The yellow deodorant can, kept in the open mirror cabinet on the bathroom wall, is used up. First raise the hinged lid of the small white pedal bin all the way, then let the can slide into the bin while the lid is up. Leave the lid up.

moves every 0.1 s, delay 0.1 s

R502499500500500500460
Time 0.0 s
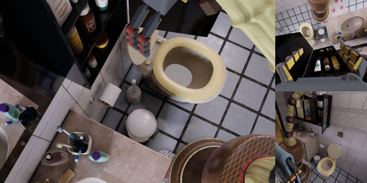C575 R511641325501600501437501423132e583624269

R503506500500500501460
R504518499500499502460
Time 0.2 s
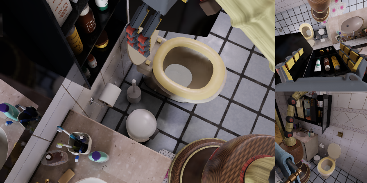C575 R511641325501600501437501423132e583624269

R507532498500498502500
R509543498501497503460
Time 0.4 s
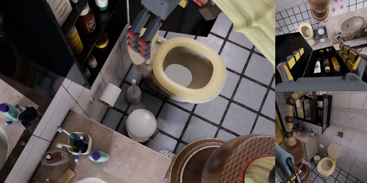C575 R511647325499600500437500422126e585623267

R509550498501497504460
R508552497502497504460
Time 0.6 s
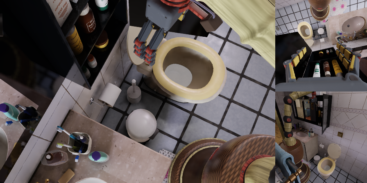C575 R513657325498600501439499421109e591621263

R507553497502497504460
R507553497503497504460
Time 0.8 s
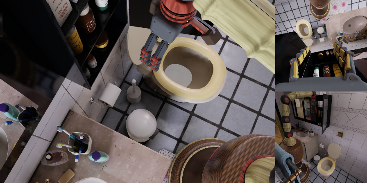C575 R515669324495600502441499419091e597620259

R508553498503497503460
R509553497503497503460
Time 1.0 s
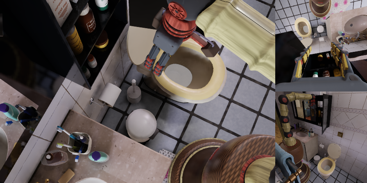C575 R516681323492600504443499418072e601619255

R509553497503498503460
R508553497504498503460
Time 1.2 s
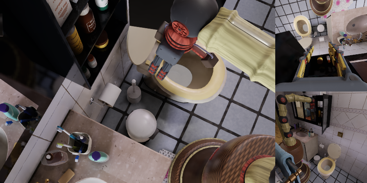C575 R517692323490599506445499417054e604619253

R508553497504498503460
R508553496504498502460
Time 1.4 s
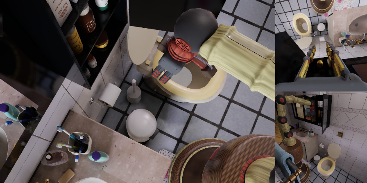C575 R518704322488599508446501416036e606619251

R508553496504498502500
R507553497504498503500
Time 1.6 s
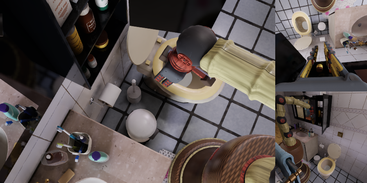C575 R520716321487599511447502415018e607620250

R508553497503498503500
R508553496503498503500
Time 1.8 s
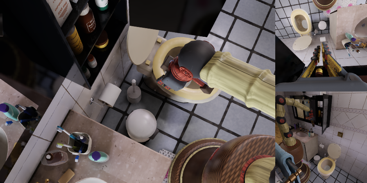C575 R521727321485598513448503414000e607620250

R507553496503498503500
R507553496503498503500
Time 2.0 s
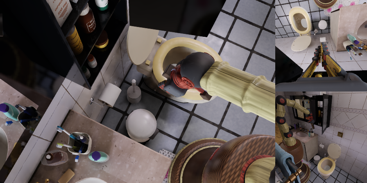C575 R522739320483597515450504414000e606621251

R508554496503499503500
R508554497504499503500
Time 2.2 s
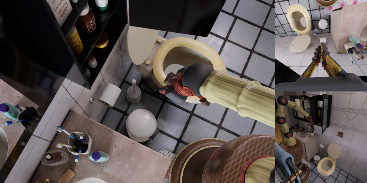C575 R523751319481597516451505413000e604622253

R507553497504499503500
R507553497503499503500
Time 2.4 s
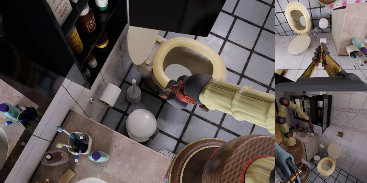C575 R525763318478596519451506413000e600624256

R507554497503498503500e469514527
R507554497504498503500e466517528
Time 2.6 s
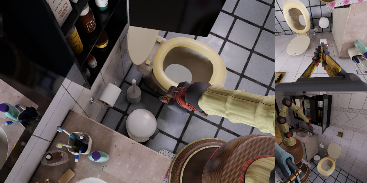C575 R526774317476595520452507413000e595626260

R507551497503499503500
R506548496502499503500
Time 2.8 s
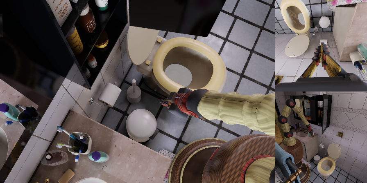C575 R527786317474594523453508412000e588630266

R506546497502499503500
R507549497502498504500
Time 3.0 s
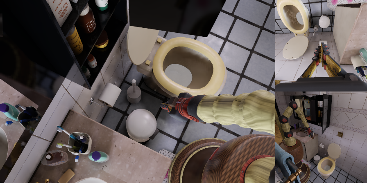C575 R528796316472593523454508412000e582635271

R507553498502498504500
R506555498502498504500
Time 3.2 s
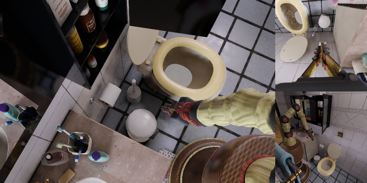C575 R530807315469592524455508411000e576641277

R506554498502498505500
R507554497502497505500
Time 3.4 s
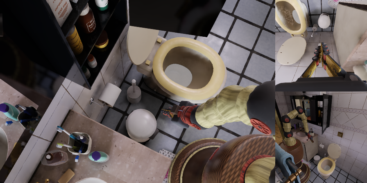C575 R530819314466591525456508411000e569650284

R508554496501497505500
R507555496501497505500
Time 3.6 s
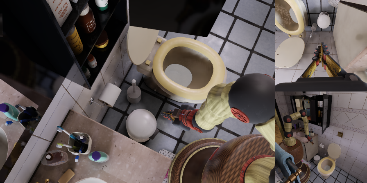C575 R532830314463589525458507410000e564661292

R507553497501497506500
R507549497501497505500
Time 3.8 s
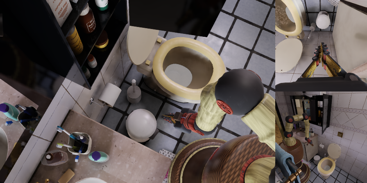C575 R533842313459588524459506409000e560674299

R506542498501498504500
R504531499501498503500
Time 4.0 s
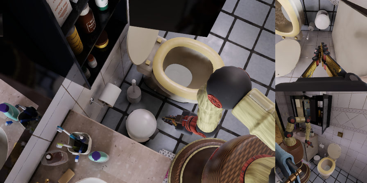C575 R534852312455586524461505408000e558686304

R503520499501499503500
R502509499
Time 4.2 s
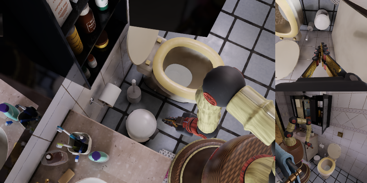C575 R535858312453585524462505408000e557695308

Re516500484
Re516495482
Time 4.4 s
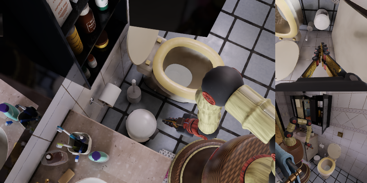C575 R535860312452584524462505408000e557699309

Re514496485
Re512497487
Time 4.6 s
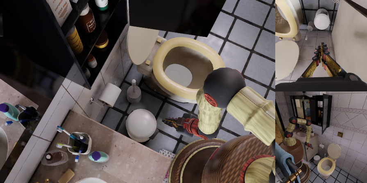C575 R535859312452584524462505408000e558698308

hold
Re513497487
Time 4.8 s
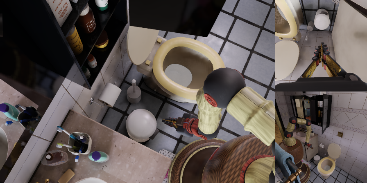C575 R535859312452584524462505408000e558698308

R501498500
R502497500
hold
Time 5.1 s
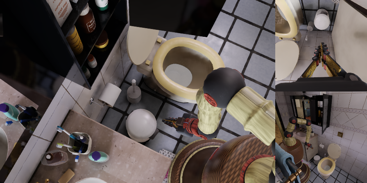C575 R535859312452585524462505408000e558698308

hold
hold
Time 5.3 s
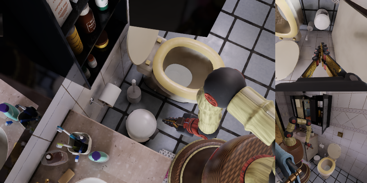C575 R535859312452585524462505408000e559698308

R500500500
R501503500e512502486
R501509499
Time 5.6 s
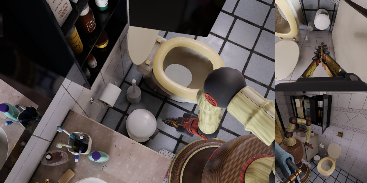C575 R535859312452585524462505408000e559698308

R501514499e505515494
R500520500e499521501
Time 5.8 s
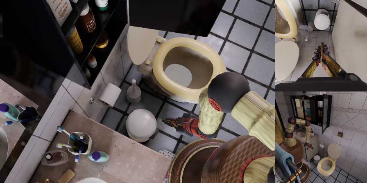C575 R535862312452585524462505408000e562700304

R500527501e499528501
R500526500e499528502
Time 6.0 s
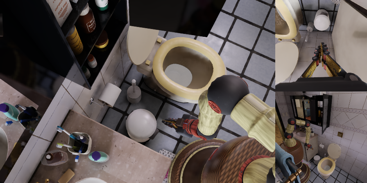C575 R535866312452585524462505408000e561704304

R501524500e499526501
R502523499e500524501
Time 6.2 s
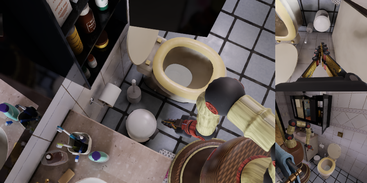C575 R535872312452585524462505408000e561710305

R501521500e500523500
R501520500e499521500
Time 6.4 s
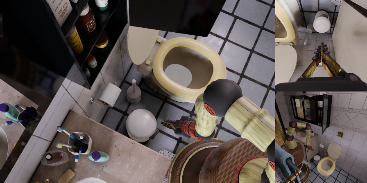C575 R535877312452585524462505408000e561716305

R500519500e499521501
R501518499e499519501
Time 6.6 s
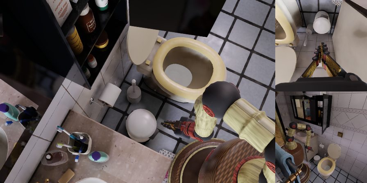C575 R535882312452585524462505408000e561720305

R500516500e500517500
R501516500e500517500
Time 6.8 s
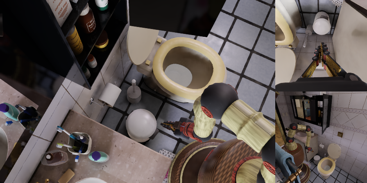C575 R535886312452585524462505408000e561724305

R501516500e500518501
R501515499e500517500
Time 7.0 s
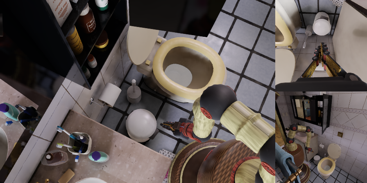C575 R535890312452585524462505408000e561728305

R500515500e499516500
R500515500e499516501
